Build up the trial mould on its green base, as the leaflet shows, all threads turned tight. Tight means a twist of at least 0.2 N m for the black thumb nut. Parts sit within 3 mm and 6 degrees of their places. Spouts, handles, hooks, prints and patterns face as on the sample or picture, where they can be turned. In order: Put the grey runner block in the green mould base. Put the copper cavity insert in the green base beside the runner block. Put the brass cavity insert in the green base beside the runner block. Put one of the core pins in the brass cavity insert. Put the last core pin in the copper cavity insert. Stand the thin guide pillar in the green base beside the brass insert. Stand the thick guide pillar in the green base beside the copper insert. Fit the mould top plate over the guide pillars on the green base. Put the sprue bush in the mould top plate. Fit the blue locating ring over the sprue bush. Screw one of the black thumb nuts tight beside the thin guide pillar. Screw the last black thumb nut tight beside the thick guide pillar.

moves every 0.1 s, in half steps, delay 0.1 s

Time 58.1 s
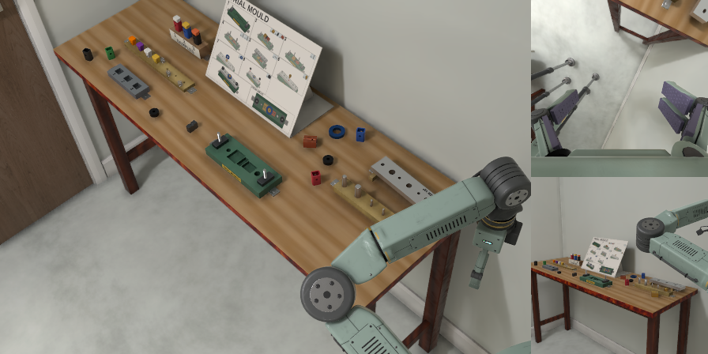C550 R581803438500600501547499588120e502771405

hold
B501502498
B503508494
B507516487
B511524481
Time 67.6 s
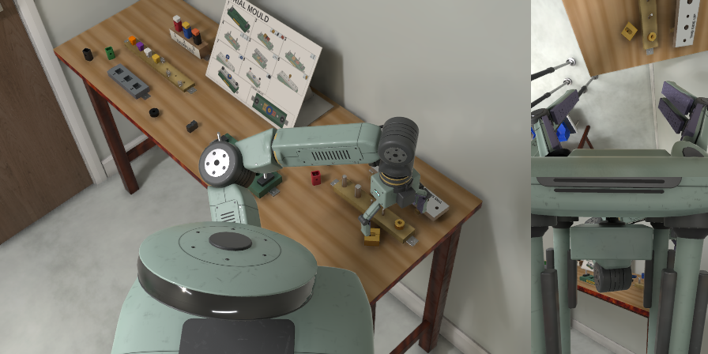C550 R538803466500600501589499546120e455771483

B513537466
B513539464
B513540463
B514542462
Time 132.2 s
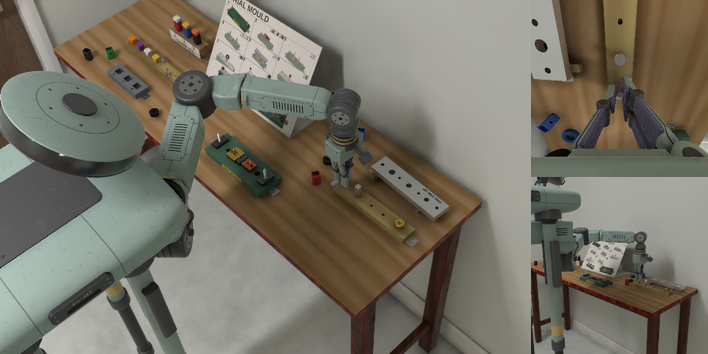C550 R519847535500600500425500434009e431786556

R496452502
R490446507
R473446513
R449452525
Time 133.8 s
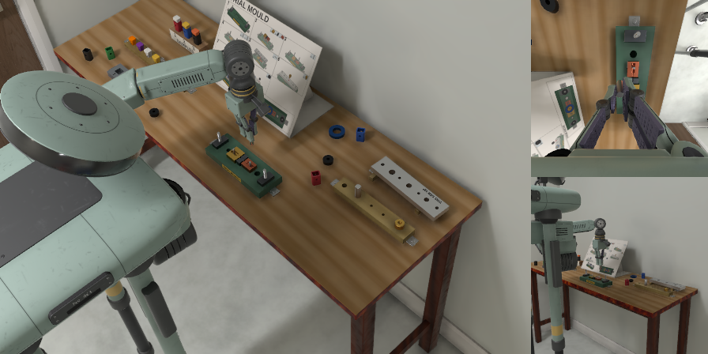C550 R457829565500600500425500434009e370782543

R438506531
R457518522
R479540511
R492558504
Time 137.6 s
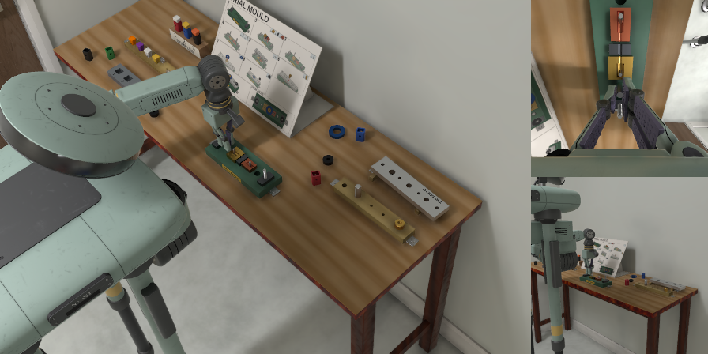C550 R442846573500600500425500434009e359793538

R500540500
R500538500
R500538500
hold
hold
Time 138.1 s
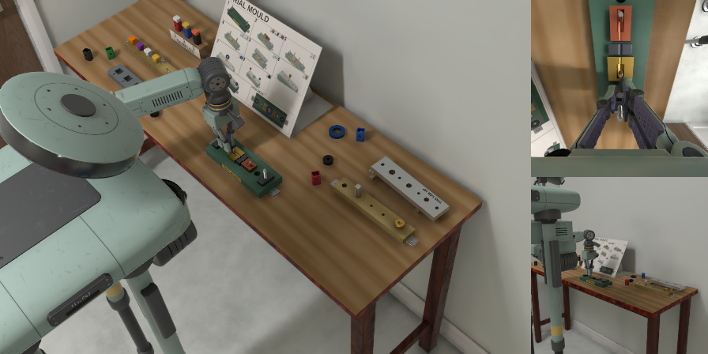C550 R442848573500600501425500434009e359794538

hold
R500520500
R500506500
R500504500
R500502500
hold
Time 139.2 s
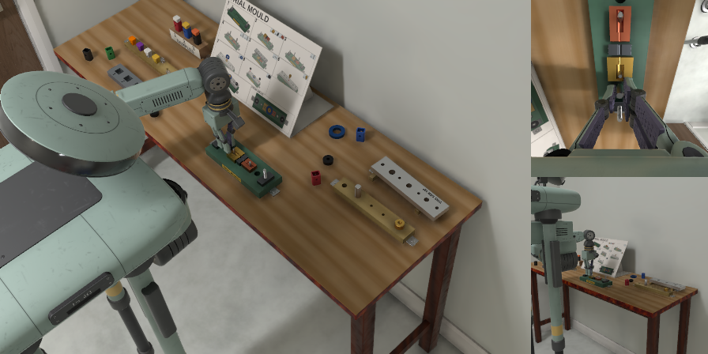C550 R442848573500600500425500434012e359793538

hold
hold
R500484500500500500510
R502466498
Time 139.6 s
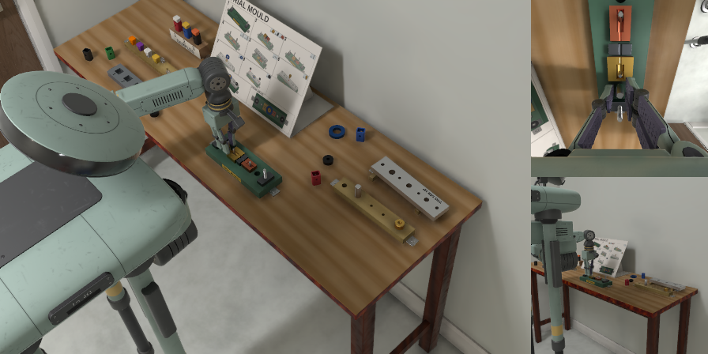C550 R442848573500600500425500434019e359793538

R512448493502500498500
R525444485502500494500
R550452469504500492500
R574466454505500490500
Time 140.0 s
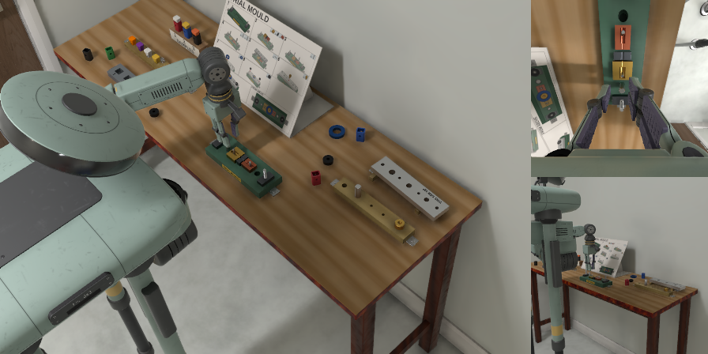C550 R445837571503600501425503434029e360789538

R593484441507500488500
R603496435507500486500
R607500432507500484500
R609500430507500484500
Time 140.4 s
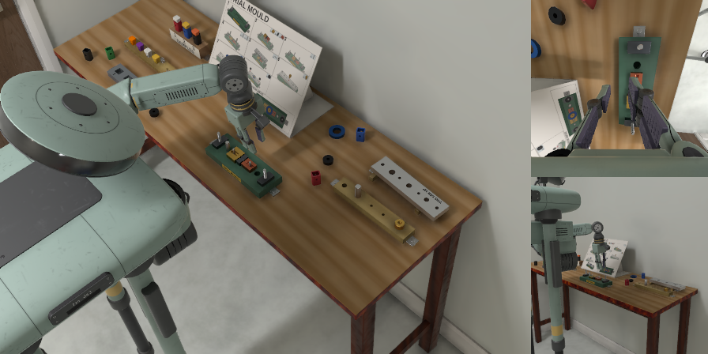C550 R465834558511599506425513435029e368786543

R605500432507500484500
R605500432507500484500
R607502432507500484500
R609502432507500484500
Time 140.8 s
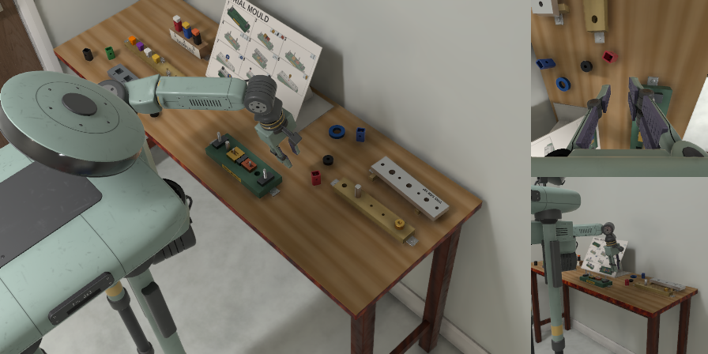C550 R488834544522597512428525436029e382783550

R605500434507500484500
R605500434507500484500
R595500439507500486500
R580500450505500488500
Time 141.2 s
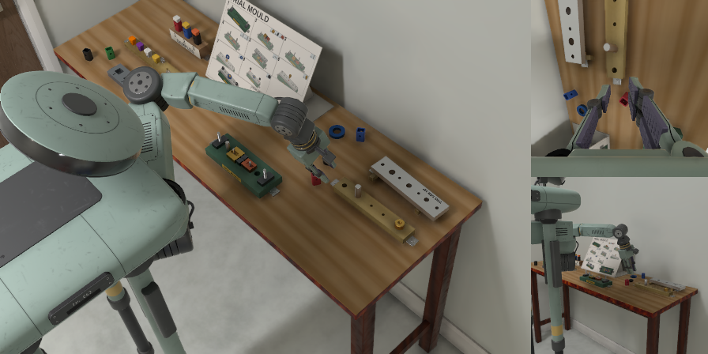C550 R510834530532593517431535437029e403779554

R554500467504500492500
R537500478502502494500
R518500491
R506500498
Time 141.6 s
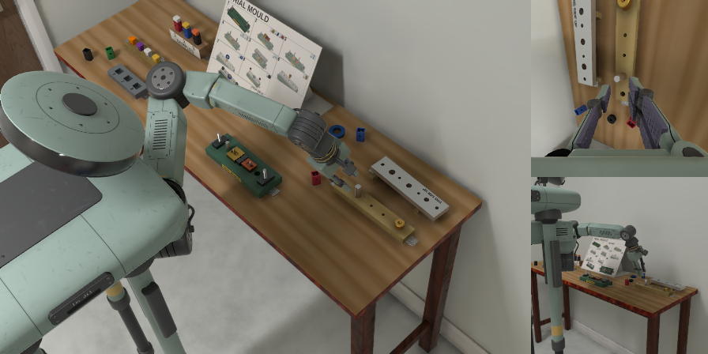C550 R520834523537591519432540438029e417777554

hold
R500500500
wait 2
R506504504496500508500
R512508507493500516500
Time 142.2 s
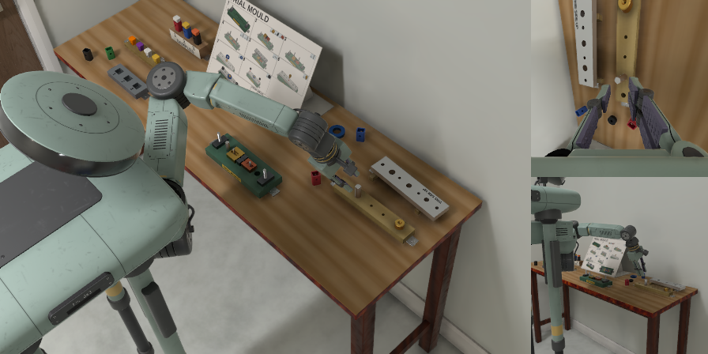C550 R520834523537591519432541438029e418777554

R521516511485500529500
R525522515480498539500
R525528513480500541500
R518530507482500537500
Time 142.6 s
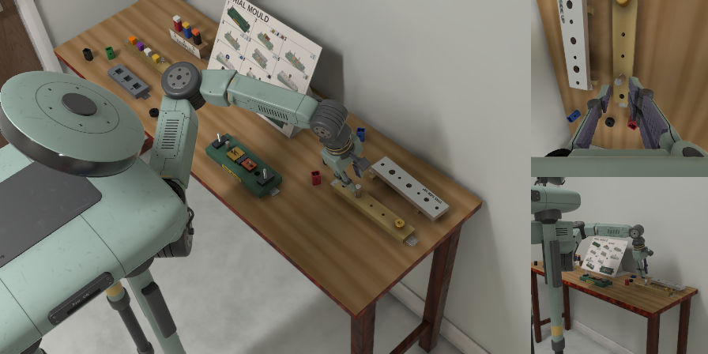C550 R524837525519598510427520435029e429778554

R508534504487500525500
R504536502495500512500
R500532502
R500524500
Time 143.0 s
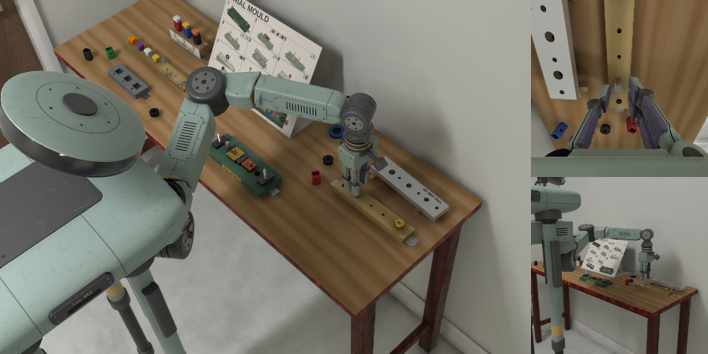C550 R527843526500600500425500434029e440782552

R500514500
hold
hold
hold
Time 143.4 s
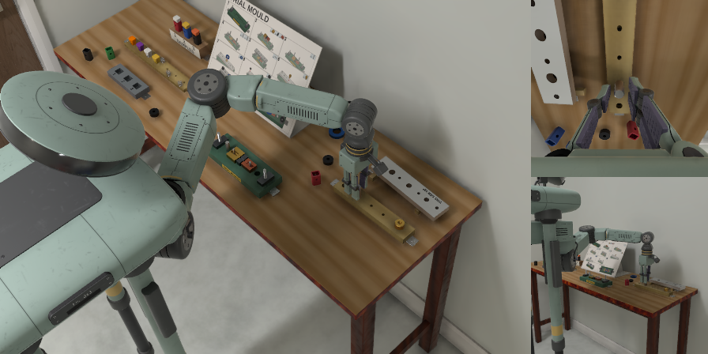C550 R527847526500600500425500434029e441783553

R500500500500500500471
hold
hold
hold
hold
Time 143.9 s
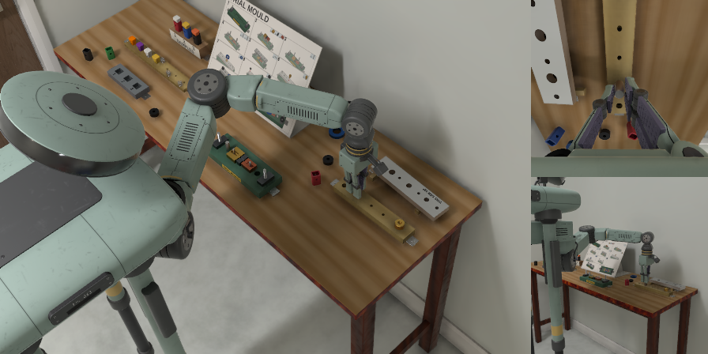C550 R527847526500600500425500434015e441783553

hold
hold
hold
hold
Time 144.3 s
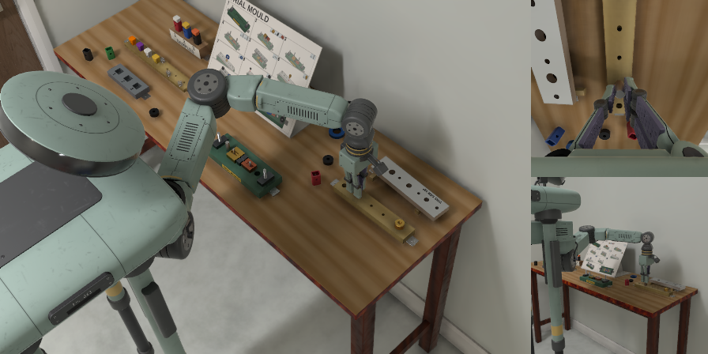C550 R527847526500600500425500434014e441783553

hold
R500486500
R498472500
R490460505
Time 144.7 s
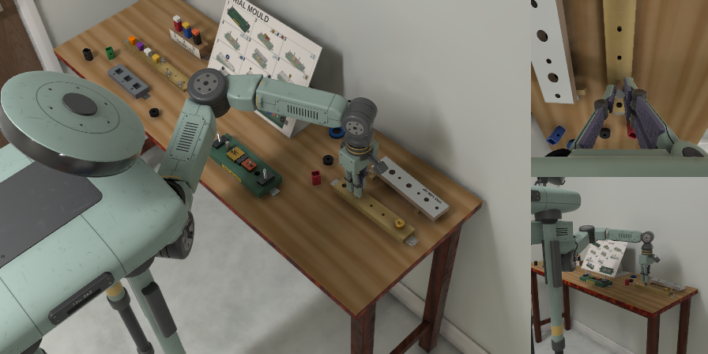C550 R527846526500600500425500434014e440783553

R476460509
R453464518
R427468526
R406472535
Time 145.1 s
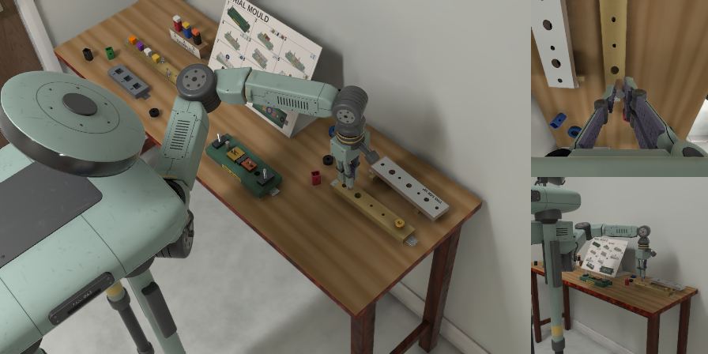C550 R520837529500600501425500434014e435779553

R394476538
R390478540e384502502
R390476540e386506496
R388478540
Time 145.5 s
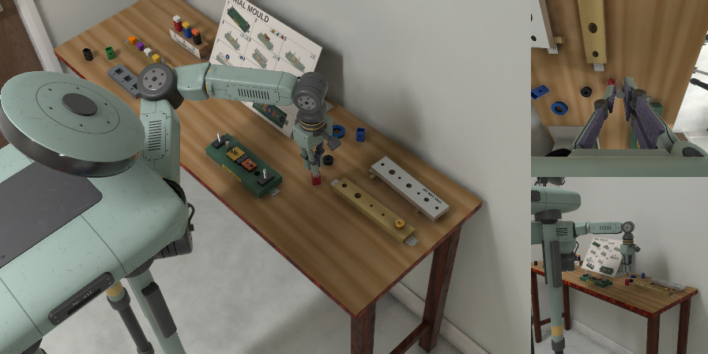C550 R498832537500600501425501434014e412778554

R388480540
R392486540
R398492537
R411508531
